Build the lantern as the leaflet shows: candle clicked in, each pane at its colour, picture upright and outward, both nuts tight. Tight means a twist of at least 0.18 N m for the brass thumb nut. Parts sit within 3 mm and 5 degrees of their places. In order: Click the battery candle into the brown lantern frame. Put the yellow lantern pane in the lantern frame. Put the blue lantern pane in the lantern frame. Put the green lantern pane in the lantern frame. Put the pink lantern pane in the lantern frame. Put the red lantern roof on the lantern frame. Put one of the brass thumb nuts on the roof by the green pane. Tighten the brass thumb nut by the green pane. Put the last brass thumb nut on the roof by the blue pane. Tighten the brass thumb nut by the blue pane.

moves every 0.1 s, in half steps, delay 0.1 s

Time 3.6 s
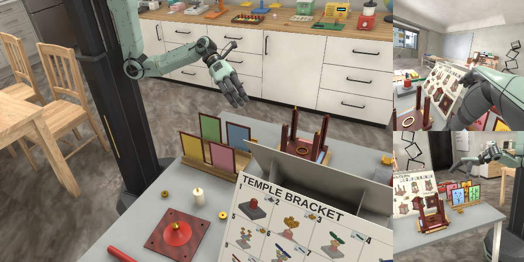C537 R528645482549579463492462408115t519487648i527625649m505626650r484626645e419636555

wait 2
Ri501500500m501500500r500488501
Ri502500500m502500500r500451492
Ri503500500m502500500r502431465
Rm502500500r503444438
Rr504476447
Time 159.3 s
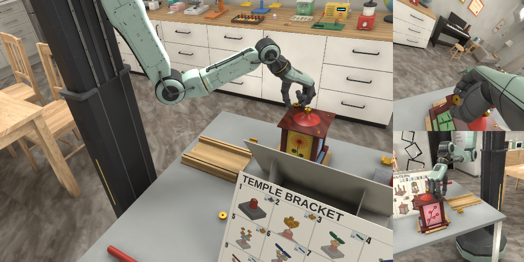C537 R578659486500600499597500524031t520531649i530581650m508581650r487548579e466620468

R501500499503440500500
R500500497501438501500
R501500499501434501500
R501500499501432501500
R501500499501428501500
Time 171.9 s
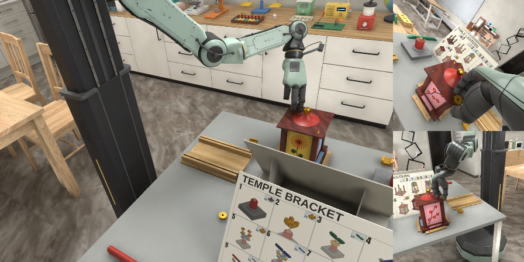C537 R579660487500600499478499402033t519531648i530582649m508584650r487548576e501599489

hold
hold
Rr500500501
Rt501498501i500501500m500501500
R500494500501492499500i500502500m500502500
R500486500500484500500t500498500
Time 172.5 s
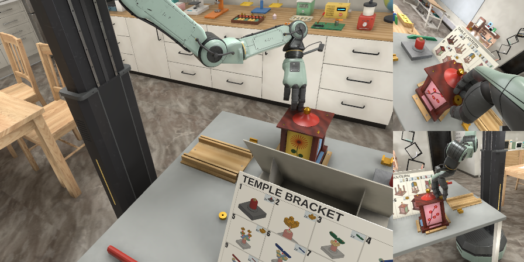C537 R579660487500600500480500402034t520530649i531582650m508583650r487548580e500600489

R497474500500476500500
R497464500500468500500
R497462497500470497500
R497464492497478494500i500501500
R495460482495478490500t500496500i500504500m500504500
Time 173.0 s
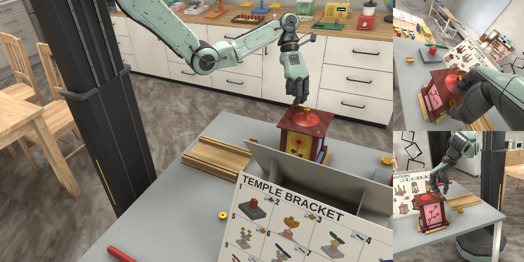C537 R579649486503600499507499400036t519529649i531584650m508584650r487548580e492606487

R492450473494472489500i500504500
R486448459491468489500
R481450450491468489500
R477456440490468488500
R474460434488468489500
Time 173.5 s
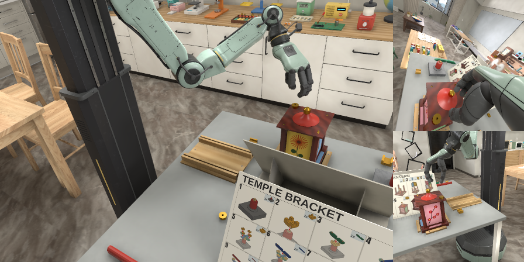C537 R575637474514599494533490406043t519525649i531587650m508587650r487548580e477615479

R466462430488468489500
R463464428491466489500
R458470425491466489500
R451472424493466490500
R448476424494468492500
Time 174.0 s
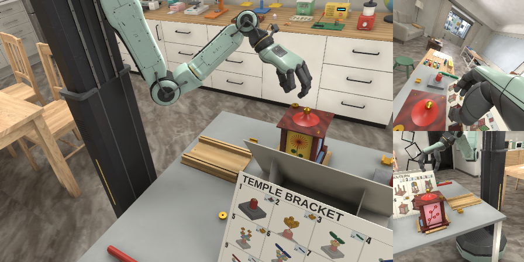C537 R565627455525597493560479423043t519525649i531587650m508587650r487548580e455622468

R445480427494468492500
R447484434494470495500
R448488441496474496500
R450490445496476499500
R450494451497478500500
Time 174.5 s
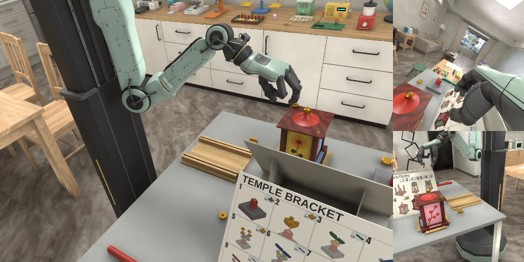C537 R549623436531595497579473446043t519525649i531587650m508587650r487548580e436624467

R452496455497478500500
R453498456496478502500
R450500456496480502500
R448504457494480503500
R446508458493478504500
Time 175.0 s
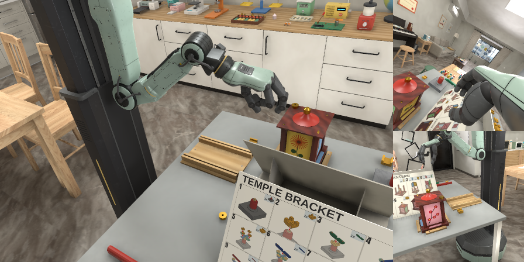C537 R535623424530595500589472465043t519525649i531587650m508587650r487548580e430623472

R445512457493478504500
R442518457492478506500
R439522457489476506500
R432536456486474509500
R430552454485474510500
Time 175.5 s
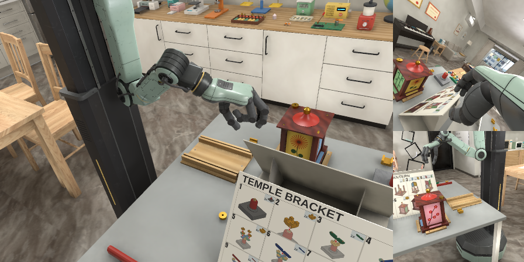C537 R517630412526597496596474490043t519525649i531587650m508587650r487548580e433623476

R435566458485478510500
R442576462486480509500
R454586468488484510500
R464594474492488512500
R472598480496490513500
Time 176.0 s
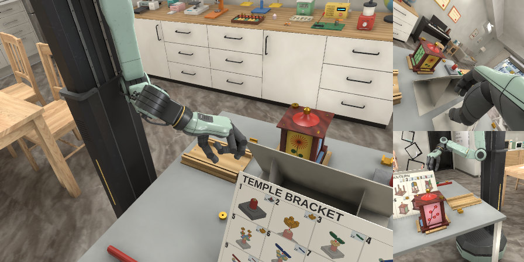C537 R504650403520597490598480507043t519525649i531587650m508587650r487548580e434623479

R481600482498494514500
R487600485501498514500
R491600489505500515500
R497596492509502517500
R500588494512502517500
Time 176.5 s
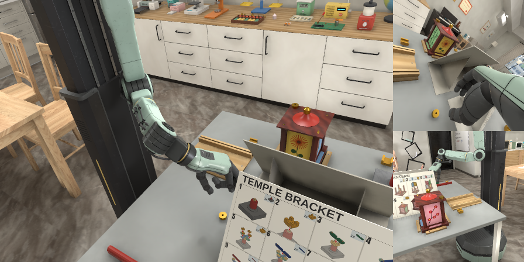C537 R500680399506600496599495509043t519525649i531587650m508587650r487548580e436623475

R500566494509502514500
R500542497504502507500
R500522500502502504500
R500508500
hold
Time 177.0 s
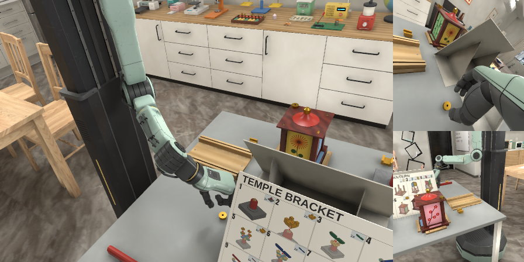C537 R500689399500600500600500508043t519525649i531587650m508587650r487548580e437624471

R500500500
hold
hold
R500518500
R500538500t500503500i500497500m500498500
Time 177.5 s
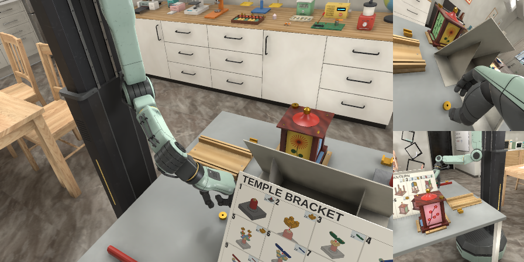C537 R500691399500600500600500508043t519525649i531587650m508587650r487548580e437624471

R499550499t500506500i500494500m500495500
R499552499m500495500
R499546501i500498499m500498499
R499534501t501506499i499496499m500497499r500500498
R500520500t500499500i500499500m501500500r500501500
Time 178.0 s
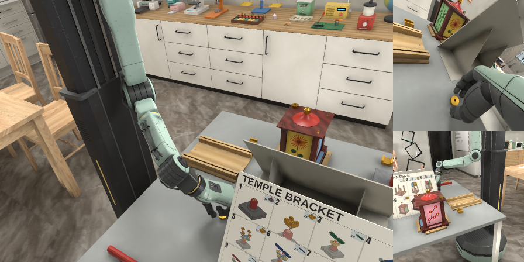C537 R499704399500600500600500508029t520533648i530580649m508581649r487548579e438624468

R500506500t500502500i500498500m500498500r500500499
Rt500498500i500501500m500500501r500500501
Rt500500501i500499500m500499500
Rt500503500i500496500m500496500
Rt500504500m500495500
Rt500505500i500496500m500495500
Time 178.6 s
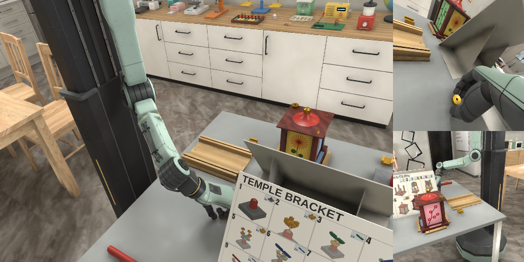C537 R499704399500600499600500508026t520533649i531578650m508579650r487548580e438624468

Rt500504500i500496500m500495500
Rt500499500i500501500m500495500
Ri500501500m500498500
Rt500506498i500497499m500499499r500500499
Rt501512497i499495499m500498498r500500496
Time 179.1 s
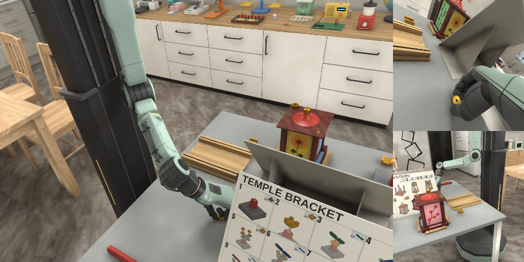C537 R500704399500600499600500508021t520534649i531576650m508573650r487548580e438624468

Rt500508499i500497500m500499499
Ri499496499m500497499r500500496
Rt500507499m500496499r500500497
Rt501508498i499495499r500500497
Rt501509498r500501497
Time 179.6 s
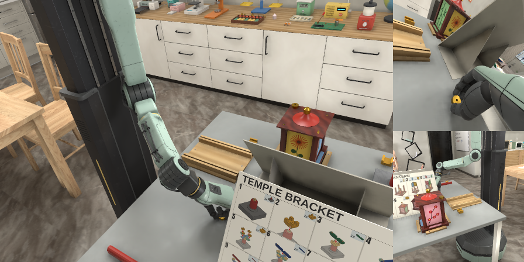C537 R499704399500600499600500508018t519537649i531575650m508574650r487549573e438624468

Rt501509497r500501497
R500496500i499495498m499496498r500501497
R500476500t501509497r500501497
R499452501501498499500
R496434510498486496500t501510498r500501498
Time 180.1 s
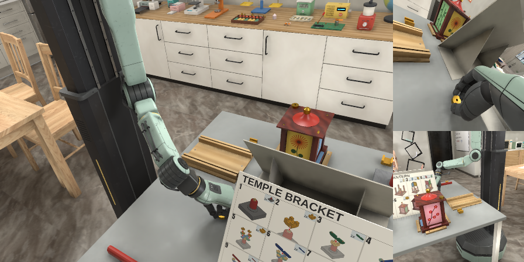C537 R499699399500600500600500508018t520537648i530575650m508573649r487550568e438624469

R495426520496472493500t501511497i499494498m500495498r500501499
R495430528496466493500t501512497
R497440535496464493500
R500448541496462496500
R502450545496462496500
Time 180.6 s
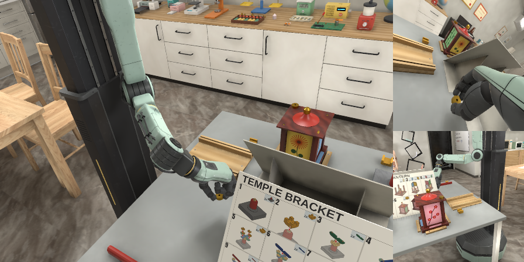C537 R499681407507600495592495538017t520538648i530575650m508573649r487551567e436623473

R503452547494462495500
R507456548491462495500
R512458549493464493500
R515458552494464495500
R523460552496462493500
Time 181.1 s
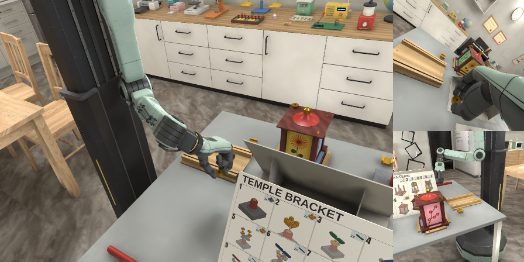C537 R501669419514599491576495565017t520538648i530575650m508573649r487551567e434623476

R529462551494462492500
R539464550495464490500
R550466552495464490500
R565468550497464489500
R580470550498464490500
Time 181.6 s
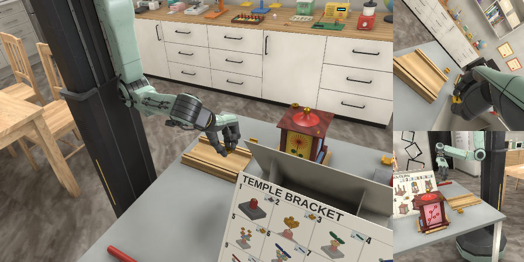C537 R514658434526596492545496589017t520538648i530575650m508573649r487551567e434623472

R592474542500468492500
R602478535501472493500
R606482527503476497500
R608484522503480500500
R609488514503482503500
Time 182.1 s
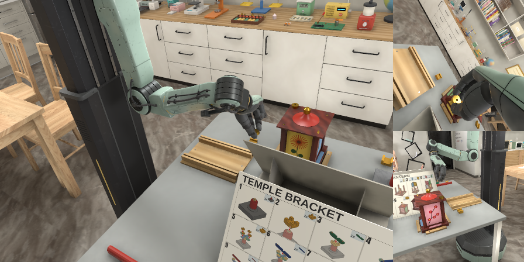C537 R541653444529596498521495598017t520538648i530575650m508573649r487551567e453622457

R611490510503484506500
R609492506503486508500
R605494502502486510500
R592498501499488510500t500511497i499493498
R578500499498490511500
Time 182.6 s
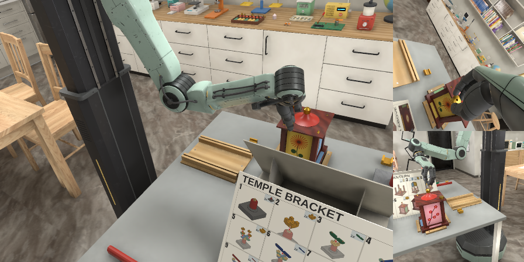C537 R567652445521598503509495600017t520538648i530575650m508573649r487551567e483612447

R569500499498490511500
R561500499498488511500
R548502498498488511500
R538504497496488510500
R534506499496488510500
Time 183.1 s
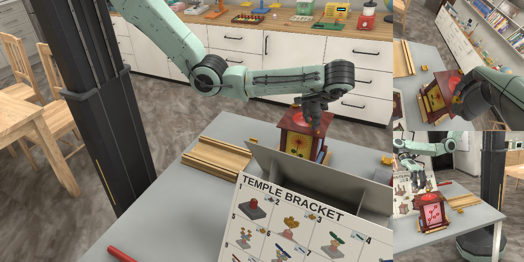C537 R584653444507600502497498600017t519538648i530575650m508573649r487551567e505596442

R527506500496488510500
R518506501496490507500
R510504501497492506500
R503502500
hold
